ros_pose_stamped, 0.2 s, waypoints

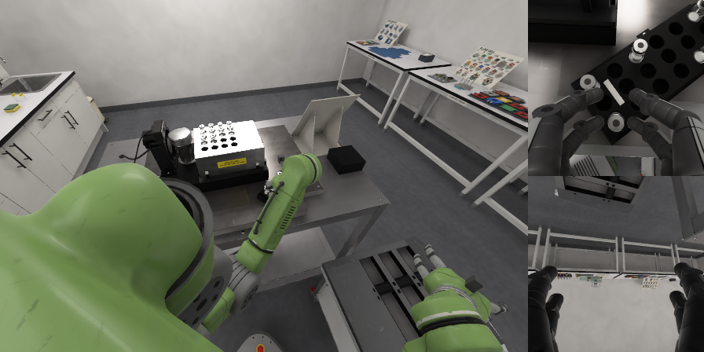R 500 -170 1177, 79 -22 -57, 28 96 0, 126, tips 18 -74 147, 18 74 147, -18 74 147, -18 -74 147. L 483 329 1114, 26 42 -87, 85 -53 0, 28, tips 18 22 147, 18 -22 147, -18 -22 147, -18 22 147. Base. Head 42 46. Camera 92 54 1680, 52 46 -72, 67 -74 0
right_pose: {position: {x: 0.4999, y: -0.1696, z: 1.1774}, orientation: {x: 0.124, y: 0.879, z: -0.063, w: 0.457}}
right_gripper: {position: 0.1261}
right_thumb: {thumb_x: 0.0184, thumb_y: -0.0739, thumb_z: 0.1466}
right_index: {index_x: 0.0184, index_y: 0.0738, index_z: 0.1467}
right_middle: {middle_x: -0.0184, middle_y: 0.0737, middle_z: 0.1467}
right_ring: {ring_x: -0.0184, ring_y: -0.0738, ring_z: 0.1467}
left_pose: {position: {x: 0.4825, y: 0.3294, z: 1.1142}, orientation: {x: -0.845, y: -0.468, z: -0.226, w: 0.126}}
left_gripper: {position: 0.0280}
left_thumb: {thumb_x: 0.0184, thumb_y: 0.0219, thumb_z: 0.1468}
left_index: {index_x: 0.0184, index_y: -0.0221, index_z: 0.1468}
left_middle: {middle_x: -0.0184, middle_y: -0.0219, middle_z: 0.1465}
left_ring: {ring_x: -0.0184, ring_y: 0.0221, ring_z: 0.1466}
base: {forward: 0.0000, left: 0.0000, turn_left: 0.000}
head: {pan: 0.732, tilt: 0.803}

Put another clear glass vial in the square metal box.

right_pose: {position: {x: 0.4998, y: -0.1697, z: 1.1775}, orientation: {x: 0.124, y: 0.879, z: -0.064, w: 0.456}}
right_thumb: {thumb_x: 0.0184, thumb_y: -0.0738, thumb_z: 0.1467}
right_index: {index_x: 0.0184, index_y: 0.0736, index_z: 0.1467}
right_middle: {middle_x: -0.0184, middle_y: 0.0736, middle_z: 0.1467}
right_ring: {ring_x: -0.0184, ring_y: -0.0736, ring_z: 0.1467}
left_pose: {position: {x: 0.4826, y: 0.3293, z: 1.1142}, orientation: {x: -0.845, y: -0.468, z: -0.226, w: 0.126}}
left_gripper: {position: 0.0163}
left_thumb: {thumb_x: 0.0184, thumb_y: 0.0160, thumb_z: 0.1468}
left_index: {index_x: 0.0184, index_y: -0.0161, index_z: 0.1468}
left_middle: {middle_x: -0.0184, middle_y: -0.0169, middle_z: 0.1465}
left_ring: {ring_x: -0.0184, ring_y: 0.0172, ring_z: 0.1466}
base: {forward: 0.0001, left: 0.0000, turn_left: 0.000}
